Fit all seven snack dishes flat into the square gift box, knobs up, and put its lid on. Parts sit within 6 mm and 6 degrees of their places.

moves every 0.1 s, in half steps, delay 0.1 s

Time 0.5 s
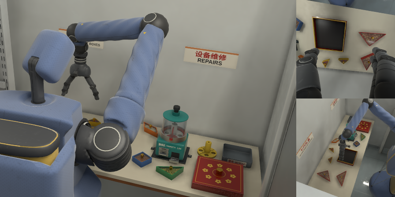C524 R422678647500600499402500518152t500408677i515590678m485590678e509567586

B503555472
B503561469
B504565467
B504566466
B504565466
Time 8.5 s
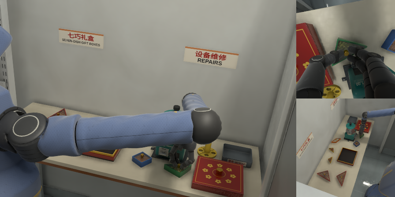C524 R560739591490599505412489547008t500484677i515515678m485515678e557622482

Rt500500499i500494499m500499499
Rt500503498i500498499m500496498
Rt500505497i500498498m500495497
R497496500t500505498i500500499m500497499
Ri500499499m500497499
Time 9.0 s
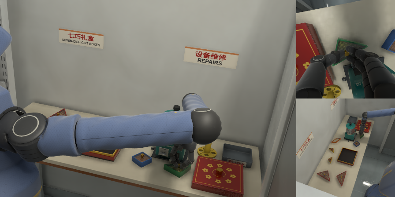C524 R560739591491599505412489547003t500486677i515510678m485513678e557622482

Rt500504499
hold
R497494500
R497484500
R497470500
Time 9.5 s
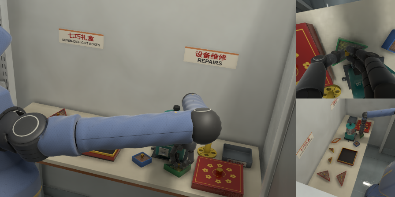C524 R560738591491599505412489547002t500487677i515510678m485513679e557622482

R496444498
R489422495
R462420485e496480478
R431434473t500504498m500496498e498488470
R401460465t500505498i500498499e499500468
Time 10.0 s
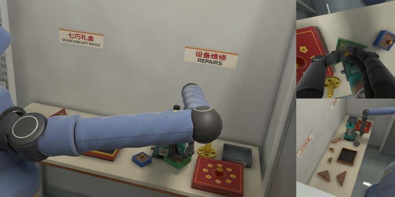C524 R555723589491599505412490547002t500487677i515510678m485513679e556618476

R381484467e501506477
R371498482e500500497
R370498500500496503500e498486521
R384498517498468501500
R402498531498438501500
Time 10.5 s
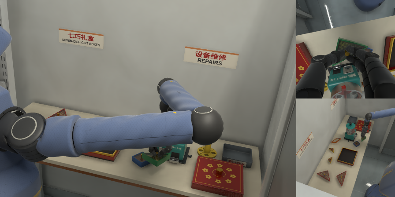C524 R528720584492600505412490546002t500487677i515510677m485513678e556617475

R412500546498422501500
R419498556500418503500e483464600
R421496569500420503500e476460614
R424494579500420500500e468462624
R428498591500420500500e458466634
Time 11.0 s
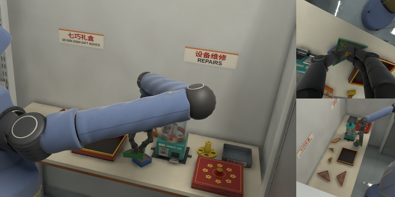C524 R505720597490599498402490482002t500487677i515510677m485513678e552607501

R430498602501420502500e447468639
R436496610501424502500e439470638
R440494615503426500500e431472633
R445496618502424499500
R447496619502424499500
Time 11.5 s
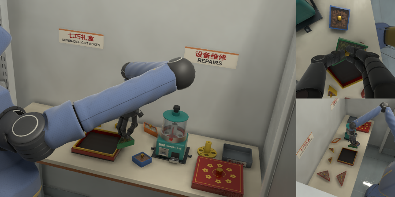C524 R488720625493599491439489422002t500487677i515510677m485513678e536597539

R450500612502428499500
R457506598503438500500
R471512565504456499500
R486514532504474499500e471504535
R496508508502488499500
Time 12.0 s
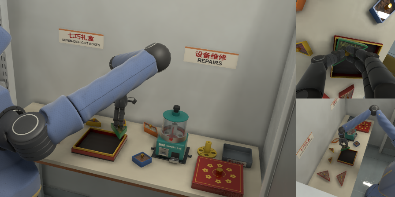C524 R476723652499599489495489401002t500487677i515510677m485513678e515593568

hold
hold
hold
hold
hold
R495496496503502500500
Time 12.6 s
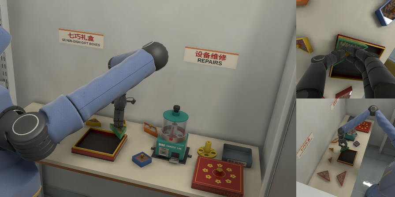C524 R476723653500599489498489401002t500487677i515510677m485513678e514593569

R491496491t500503499m500496499
R489498488i500499500
R489500491502500499500
R491508494
R495516496
